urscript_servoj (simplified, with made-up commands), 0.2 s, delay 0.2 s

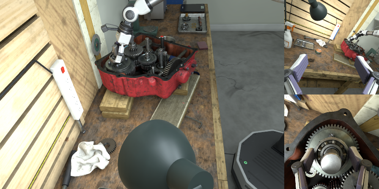R joints 110 43 41 -5 -39 160, 670 -717 259, 42 -16 -89, -36 -93 0, 74. L joints 149 54 116 65 -47 54, 546 279 448, 51 -86 -7, -77 -50 40, 96. Torso joints 746. Camera 1031 102 817, -37 -63 -68, -82 57 -9
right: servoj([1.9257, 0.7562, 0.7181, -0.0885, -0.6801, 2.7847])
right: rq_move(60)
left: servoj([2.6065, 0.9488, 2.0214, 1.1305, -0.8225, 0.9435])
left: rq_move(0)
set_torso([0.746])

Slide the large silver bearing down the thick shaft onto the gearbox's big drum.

right: servoj([1.9007, 0.7492, 0.6885, -0.0697, -0.7044, 2.7796])
right: rq_move(85)
left: servoj([2.6064, 0.9498, 2.0212, 1.1291, -0.8228, 0.9441])
